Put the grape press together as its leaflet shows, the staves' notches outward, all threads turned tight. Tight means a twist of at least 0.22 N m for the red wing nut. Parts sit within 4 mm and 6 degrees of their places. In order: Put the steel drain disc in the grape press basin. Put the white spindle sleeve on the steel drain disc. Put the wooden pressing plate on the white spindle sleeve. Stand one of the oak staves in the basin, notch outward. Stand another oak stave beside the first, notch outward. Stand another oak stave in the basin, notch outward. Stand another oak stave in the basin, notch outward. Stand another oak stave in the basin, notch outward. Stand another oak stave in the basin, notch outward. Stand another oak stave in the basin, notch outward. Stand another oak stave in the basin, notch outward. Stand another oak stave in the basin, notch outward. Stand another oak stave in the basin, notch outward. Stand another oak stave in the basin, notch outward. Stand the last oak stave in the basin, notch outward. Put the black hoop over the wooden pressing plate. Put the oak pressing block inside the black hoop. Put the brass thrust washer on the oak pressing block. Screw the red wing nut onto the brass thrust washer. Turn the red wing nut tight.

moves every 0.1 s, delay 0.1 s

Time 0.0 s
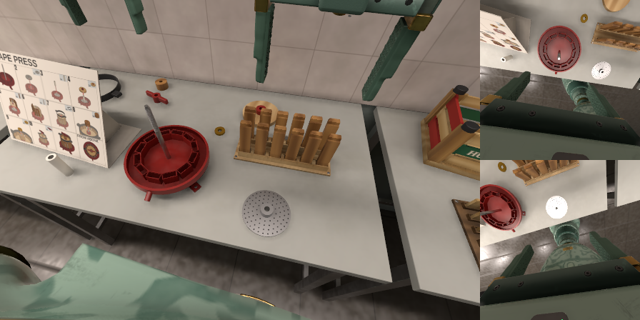C553 R520535304499600499596501472110e584488270 L444539350500600500596500471110e394507304 E516553

hold
L500499499 B501500503
B504501510
L500500500 B508501521
R499500500 B512502531
B515503540
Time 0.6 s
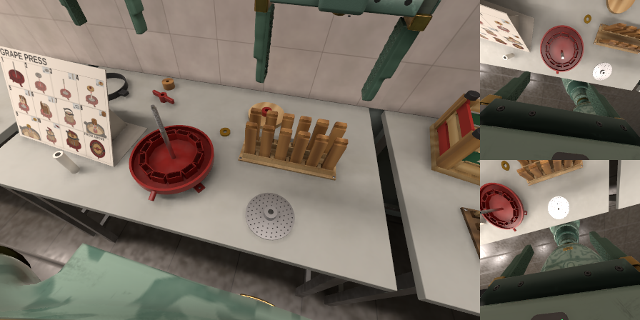C553 R519535304499600500596501472110e585488269 L444539350500600500596500471110e395507305 E516553

B518504549
B521504557
B523505564
B525505567
B527506571
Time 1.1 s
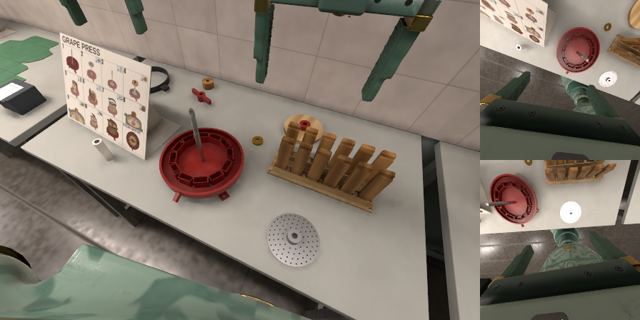C553 R519535304499600499596501472110e585488267 L444539350500600500596500471110e396507305 E516553

B527506574
B527506574
R499499499 B527506573
B526506569
B524505565
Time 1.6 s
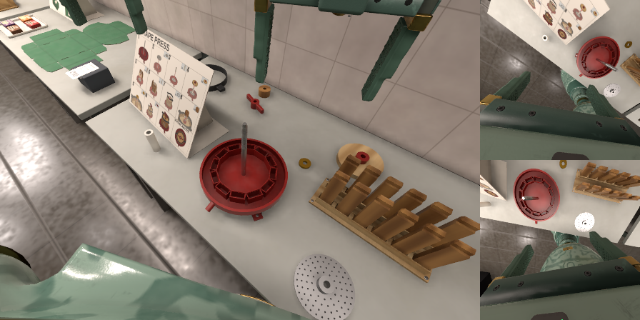C553 R519535304499600499596501472110e585488267 L444539350500600500596500471110e396507305 E516553

B522505560
B520504553
B517503545
B513502535
B509502525
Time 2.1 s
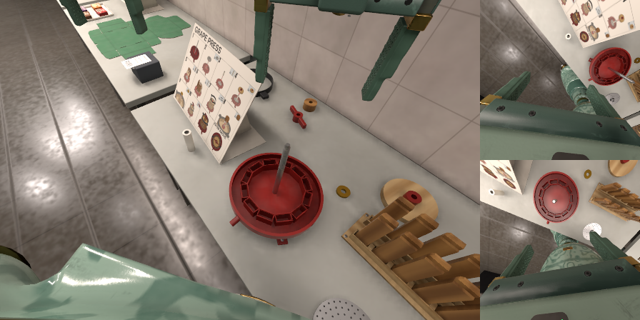C554 R519535304499600499596501472110e585488268 L445539350500600500596500471110e395507304 E516553

B506501515
hold
hold
hold
L500499499
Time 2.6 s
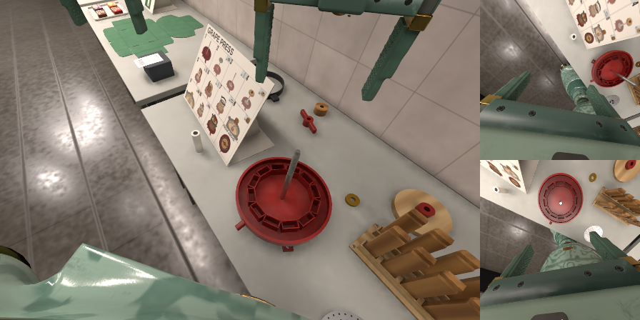C553 R519535304499600499596501472110e584488270 L445539350500600500596500471110e394507304 E516553

hold
hold
hold
hold
E488499
E465497
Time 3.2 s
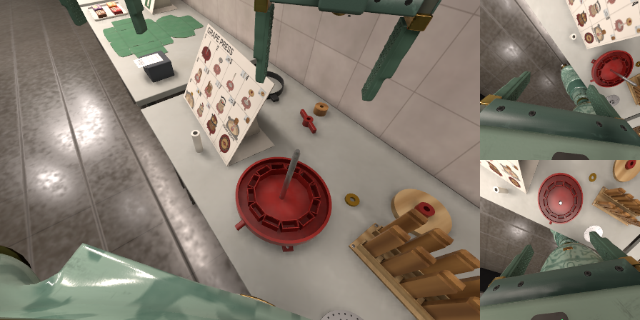C553 R519535304499600499596501472110e584488271 L444539349500600500596500472110e394507304 E516553

E442496
E433495
E447496
hold
hold
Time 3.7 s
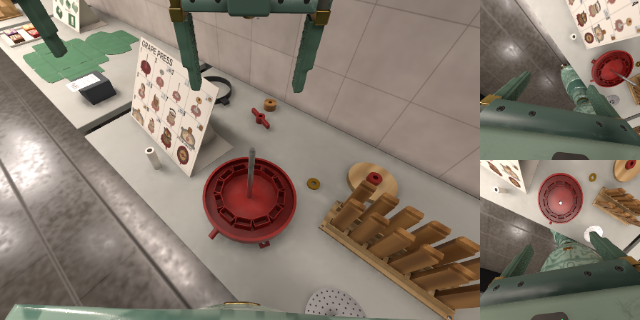C552 R499536306499600499600501498110e571488291 L415539330500600500600500498110e378508272 E501552

hold
hold
hold
hold
R504506496499500500500 L499509502500504500494
R508514491497499500494 L497520504500510500480
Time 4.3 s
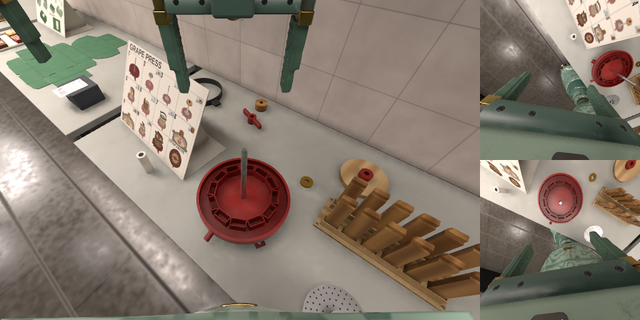C552 R497536306499600499600501501110e569488293 L412539328500600500600500500110e377508269 E499552

R514525485494498500500 L494535508500518500500
R519534480492497500495 L493547512500524500483
R524542474489497499500 L491558515500528500500
R526546471488497499495 L491561515500530500486
R527548470488496499500 L491558514501529500500
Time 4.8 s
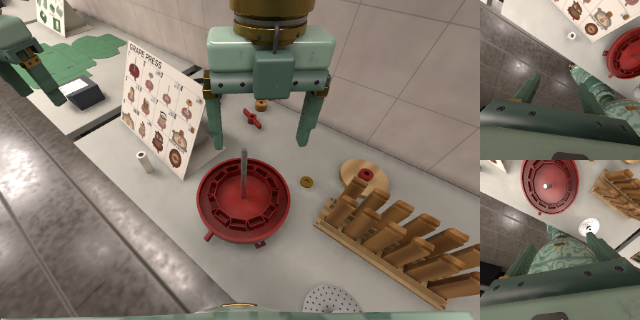C552 R507553296500599485600501505093e578498298 L408563334500600499592500461060e374522272 E499552

R528548470488496499495 L492550512501526500496
R528548470488496498500 L494536508501519500500
R528548470488496498495 L497523505501512500500
R528548470488496498500 L499511503
R529548470488496498494 L500504501500502500500
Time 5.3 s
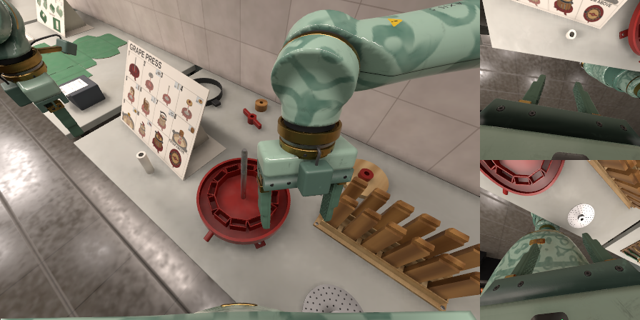C552 R521580280504593464599500513083e590516301 L405584339500600500572500431055e374535273 E499552

R528547470489496498500
R528546471489497498495
R528547470489497498500
R528546471489496498495
R528546471489496498500 L500500500
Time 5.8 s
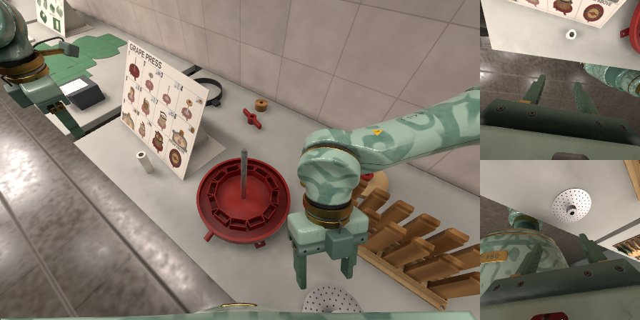C552 R537606265511583446598500519067e599536299 L405584339500600500571500430055e374536274 E499552

R527545472489496497496
R525541475490497497500
R520534480492497498500
R515524485495498498500
R509514491497499499500
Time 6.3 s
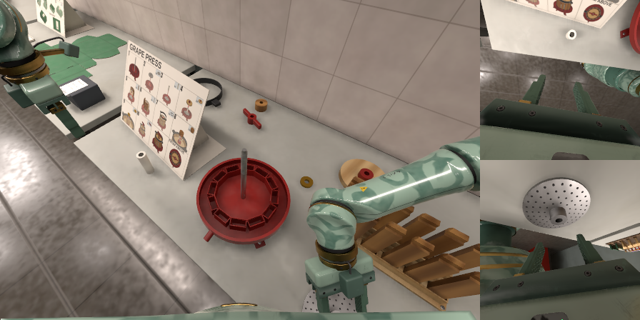C552 R550628252518571432597500525063e602551296 L405584339500600500571500430055e374536274 E499552

R504507496
R502503498500499500500
hold
hold
hold
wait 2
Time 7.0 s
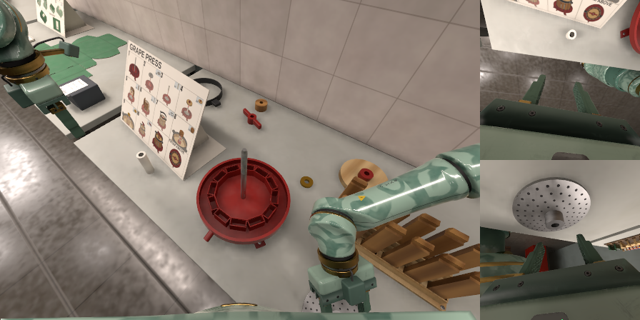C552 R552631250519570431596500526063e603554295 L405584339500600500571500430055e374536274 E499552

R499507500
R498515501
R498519502
R499519502
R499516500
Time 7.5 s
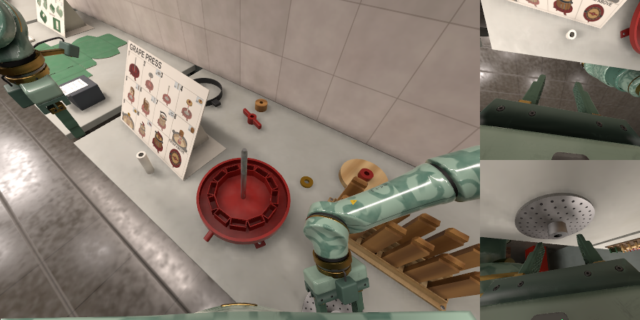C552 R551638251519570431596500527063e601557295 L405584339500600500571500430055e374536274 E499552

R500511500500500500500
R500505500
hold
R500500500
R500500500500500500460
R500500499500500500460
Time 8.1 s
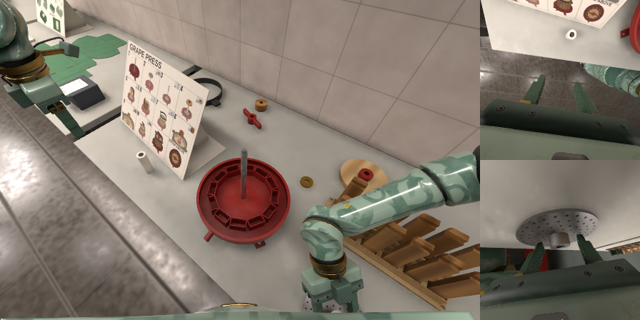C552 R551642251519570431596500526063e599560295 L405584339500600500571500430055e374536274 E499552

R500500499500500500460
R500500500500500500465
hold
hold
R500491500
R499482501500501500500
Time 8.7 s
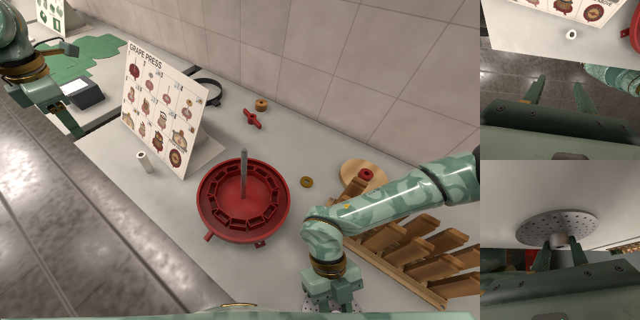C552 R551641251519570431596500527035e599560295 L405584339500600500571500430055e374536274 E499552

R493472509500504500500
R487464518500507500500
R481458526499509500500
R477454532499511500500
R475453535499512500500
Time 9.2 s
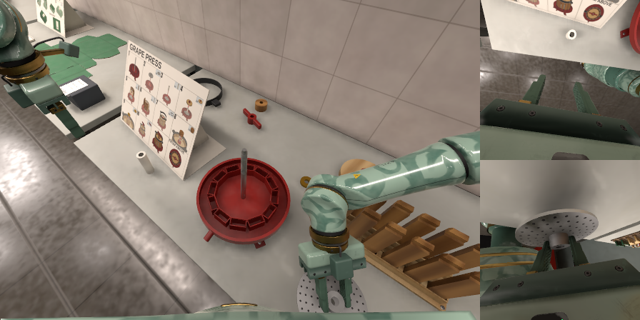C552 R544623260511570429599500515035e602551296 L405584339500600500571500430055e374536274 E499552

R475454535500512500500
R475455534500512499500
R475454535500513500500
R474453535499513500500e491477506
R474454536499512500500
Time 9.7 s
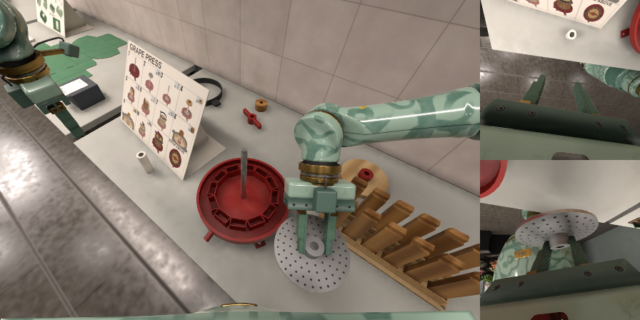C552 R531598279494570428600500492035e601539298 L405584339500600500571500430055e374536274 E499552

R474456536500512500500
R472458538500513500500
R470464541500513500500
R467471544500513500500
R465482545500513500500
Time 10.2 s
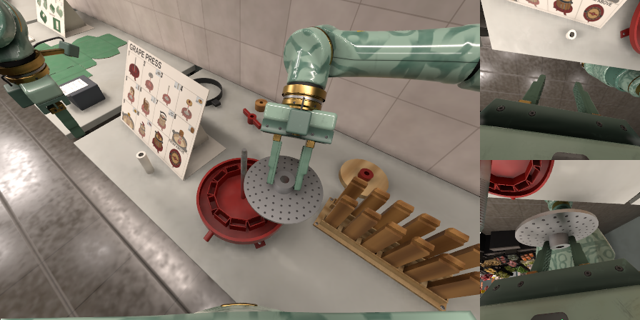C552 R516576300479569431595499470035e592528303 L405584339500600500571500430055e374536274 E499552

R464492544501512501500
R470500537501510501500
R478503527501507500500
R489507515501504500500
R496510505
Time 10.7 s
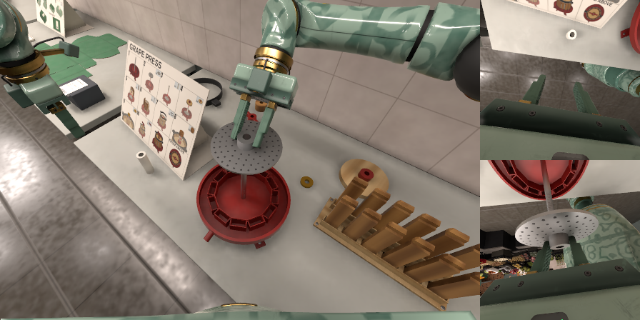C552 R500573319467569436589500454035e576528308 L405584339500600500571500430055e374536274 E499552

R500508501
hold
R500501500
hold
hold
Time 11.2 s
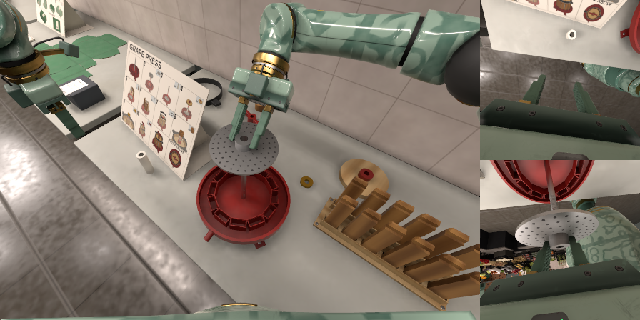C552 R500576320466569436588500453035e574530308 L405584339500600500571500430055e374536274 E499552

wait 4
R501499499
hold
hold
R500499499
hold
hold
R500501499
R500503499
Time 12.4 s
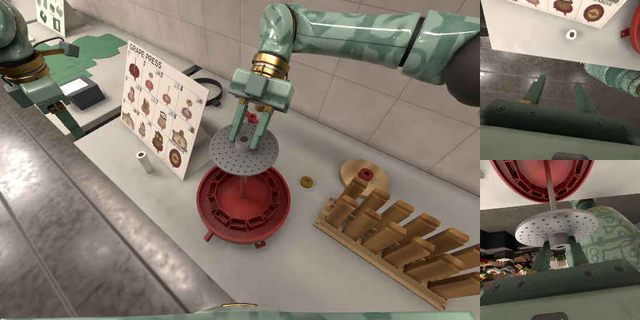C552 R500576320466569436588500453035e574530308 L405584339500600500571500430055e374536274 E499552

R500504500
R500504500
R500504499
R500504499
R501504500
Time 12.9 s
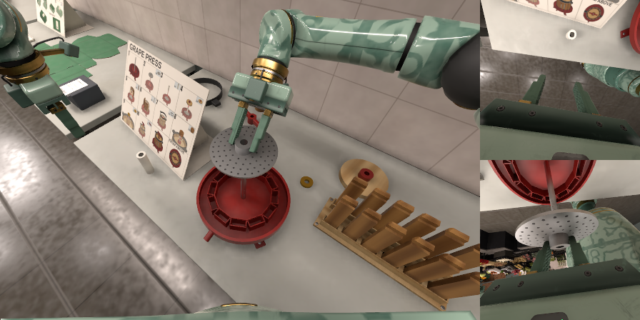C552 R499578319466569436588500453035e574531309 L405584339500600500571500430055e374536274 E499552

R500504500499501500500
R500504499
R500504499500500500500
hold
hold
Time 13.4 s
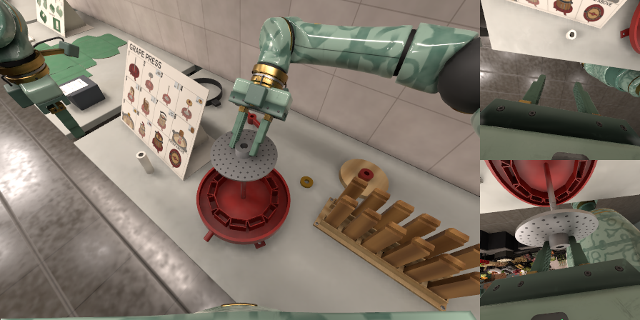C552 R500581319466569436588500452035e574533309 L405584339500600500571500430055e374536274 E499552

hold
R500507500
R500516500e498504500
R500525499e497510501
R500530499
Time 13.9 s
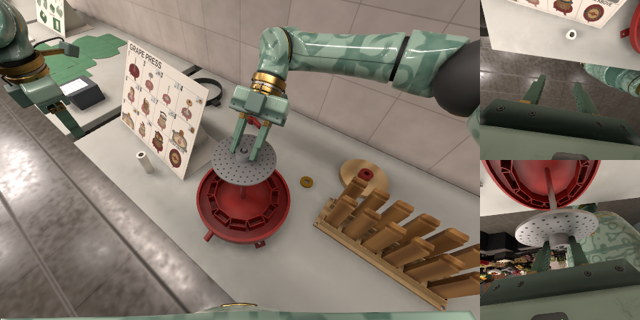C552 R500586320466569436588500453035e574534309 L405584339500600500571500430055e374536274 E499552

R500535499
R500535500 L500499499
R501534499
R501535500
R500535499
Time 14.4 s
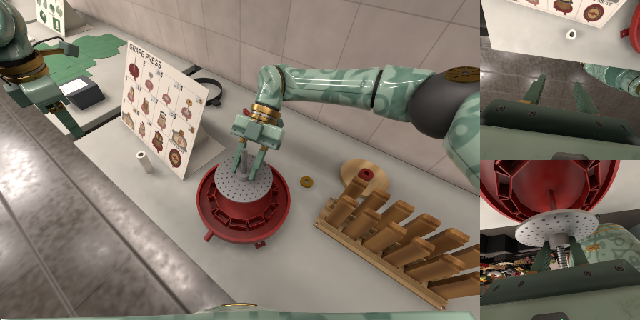C552 R500605319466569436588500453035e571544309 L405584339500600500571500430055e374536274 E499552

R500535499
R501534500
R501532500
R500526500
R500518499
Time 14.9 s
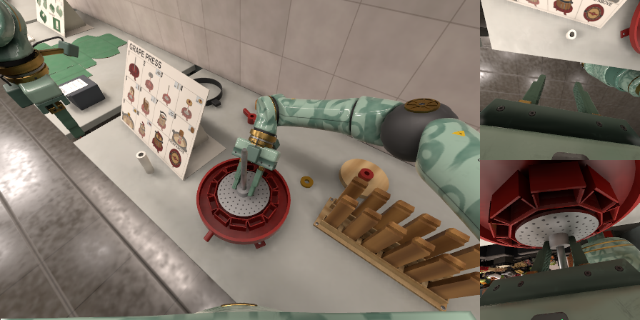C552 R500623319466569436588500452035e566555307 L405584339500600500571500430055e374536274 E499552

R500512499
R500508499
R500504500
hold
hold
R500501499500500499517 L504507503503502497500
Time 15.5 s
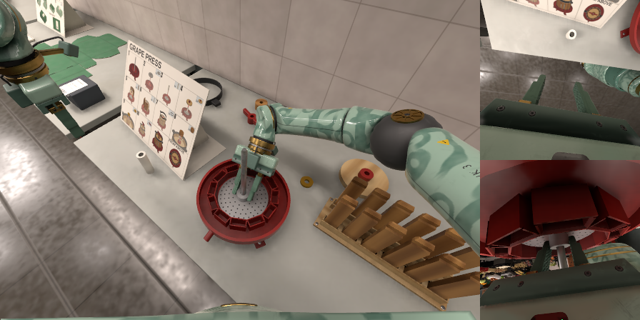C552 R500628320465569436588500452035e564559306 L405584339500600500571500430055e374536274 E499552

R501499500 L509517507507504493500
R503493504 L516530512511506488500
R505485510 L522540516515507484500
R509478515 L528548519518509479500
R512473518 L531551520519511476500
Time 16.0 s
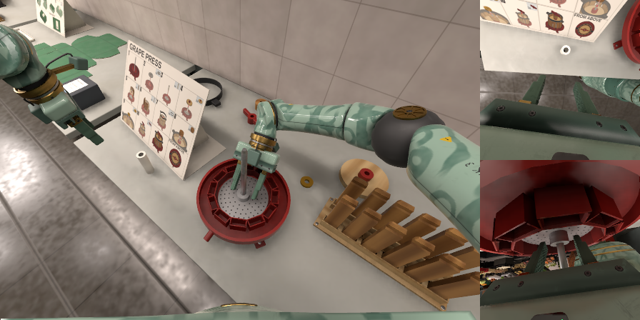C552 R501625322466569436588500452052e564557307 L411596344516598514565500424055e372544270 E499552

R521476518502500499500 L529548519518510477500
R532485516505500497503 L524541516515508480500
R548496513509500495500 L517529511511506485500
R559505510513500493500 L511518507508503490500
R565509509514500493500 L507508503504501495500
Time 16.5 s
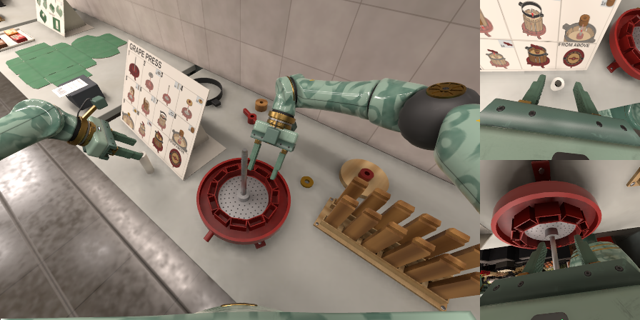C552 R516616331469575442588499452055e573548308 L425619352554578532551500414055e375561267 E499552

R566509509514500492505 L503503501
R567509509515500492500e543483484 L501500500501500499500
R567509509515500492500e541484481 L500500500
R567509509515500492500
R566509510515500491504
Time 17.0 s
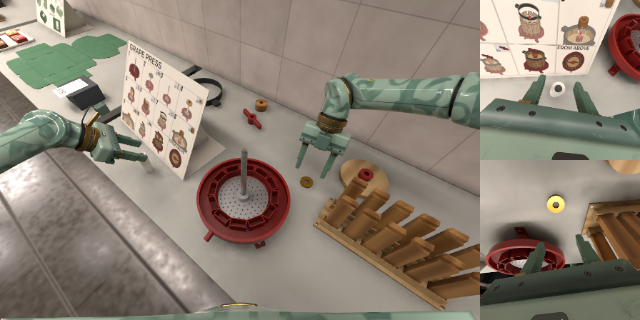C552 R551622336480592465587501452060e598541300 L426622354558574534551501414055e376564267 E499552

R566508511515500491500
R565508509514500492500
R560507509513500493500
R551506508511500493500
R536504506508500495500
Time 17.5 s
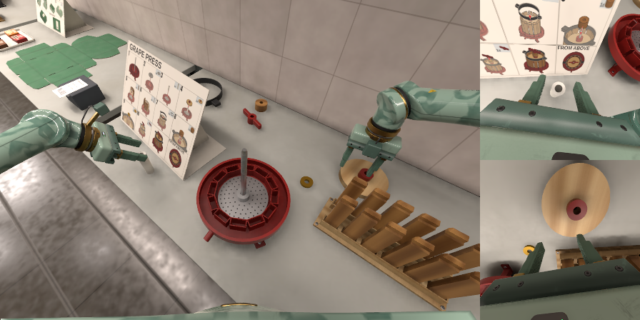C552 R586626342494599491587501451064e615538287 L426622354558574534551501414055e376564267 E499552

R523502503505500497503
R511501501503500498500
R504500500
R501500500
R501500500
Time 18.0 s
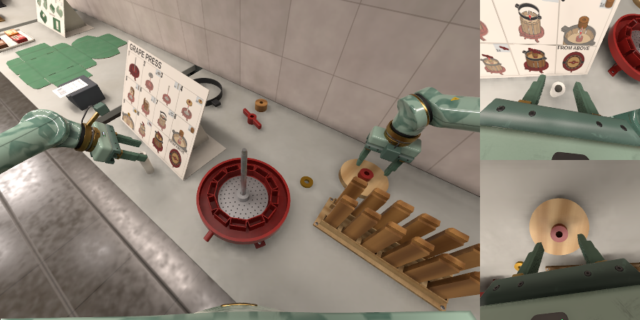C552 R597628344500600500587500451067e619538283 L426622354558574534551501414055e376564267 E499552

hold
hold
hold
L500507499
L500515499
L499520499500501501500
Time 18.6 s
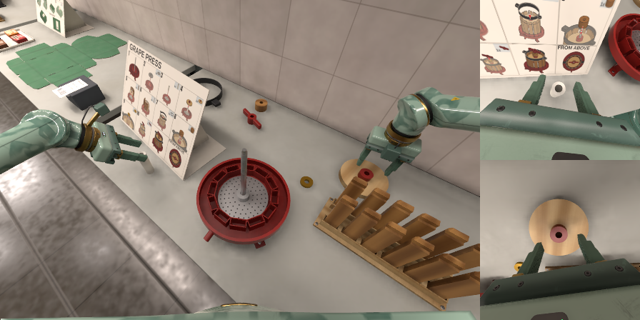C552 R598628344500600500587500451067e619538283 L426623353558574534551501414055e376564267 E499552

L499520499
L500516499e504504502
L500511499
L499505499
hold
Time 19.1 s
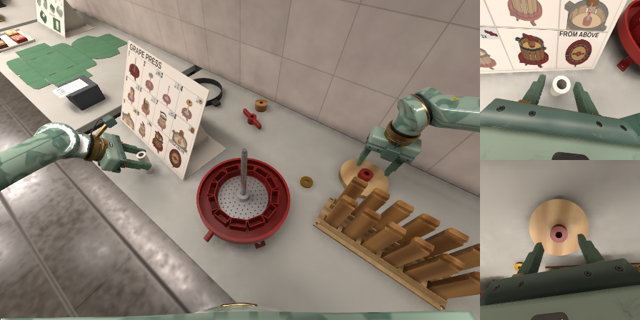C552 R598628344500600500587500451067e619539283 L426632353558574534550501413055e379568268 E499552

hold
L500499500500500500460
L500499500500500500460
L500499500500500500460
L500499499500500500490
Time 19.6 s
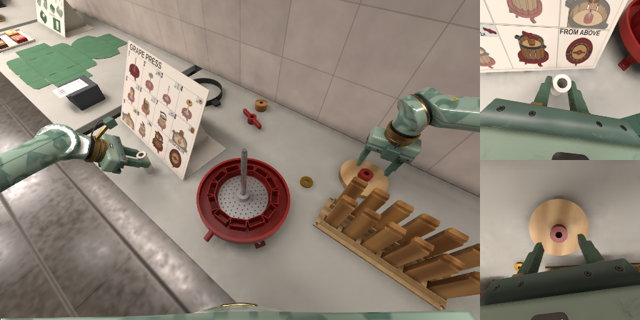C552 R598628344500600500587500451067e619539283 L426633353558574534550501413026e379568268 E499552

L500499499500500500490
L500500500500500500490
L500500500
hold
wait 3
L500490499
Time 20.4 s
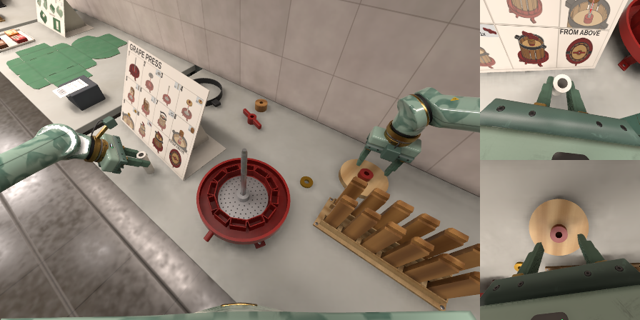C552 R598628344500600500587500451067e619539283 L426633353558574534550501413026e379568268 E499552

L502480499
L511467499
L522457499
L530450499
L535446499
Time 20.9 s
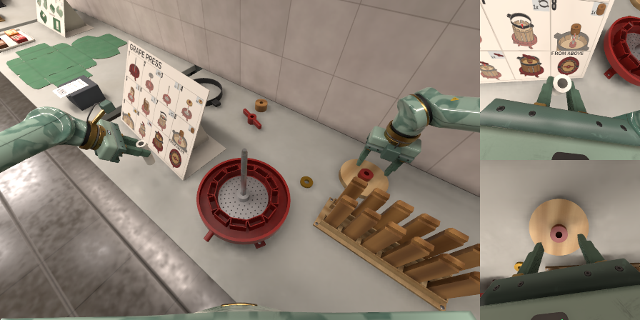C552 R598628344500600500587500451067e619539283 L432617353557575534550501413026e376563268 E499552

L537444499500499500500
L537445498
L538444498
L538445498499500499500e509478521
L540447495
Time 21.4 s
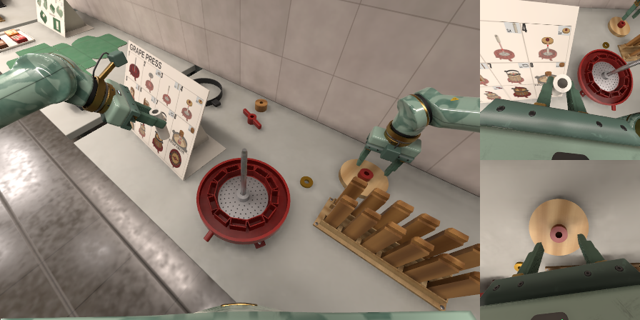C552 R598628344500600500587500451067e619539283 L452588352557574535551501414026e377553275 E499552

L542451490
L547458482
L550468474500499500500
L552479467
L552489461
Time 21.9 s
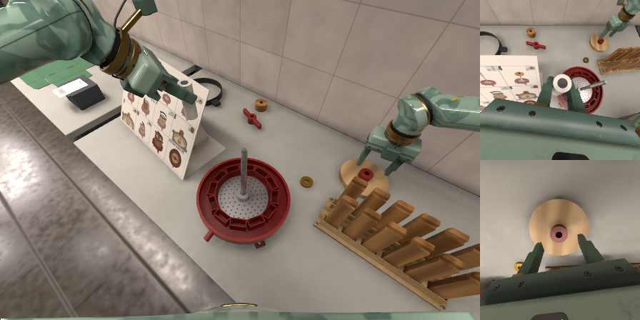C552 R598628344500600500587500451067e619538283 L477565343557574535552501415026e385542286 E499552

L550496459500500499500
L546499461
L539500466
L529502475500500500500
L516505485
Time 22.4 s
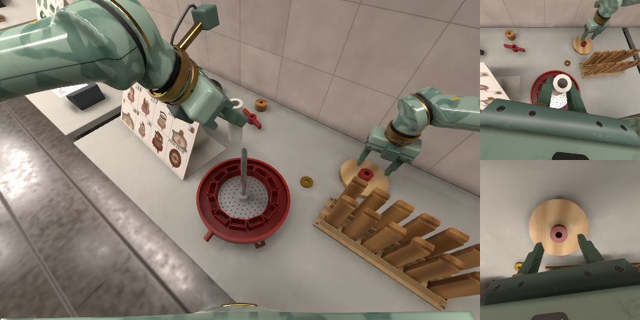C552 R598628344500600500587500451067e619538283 L501564324557574535552500415026e397537296 E499552

L506508494
L501506498
L500503499
hold
hold
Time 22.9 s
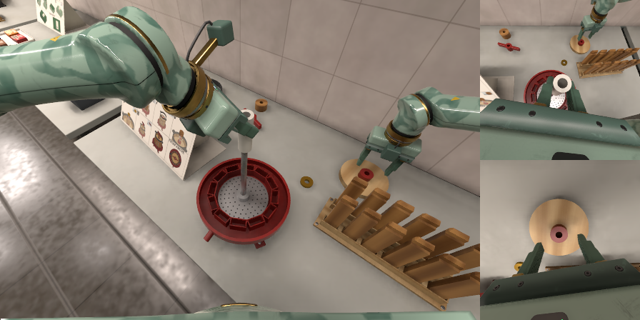C552 R598628344500600500587500451067e619538283 L504567321557574535552500415026e401537299 E499552

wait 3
L500500500
L500502501
L499504501500499499500
L499505500
L500505500
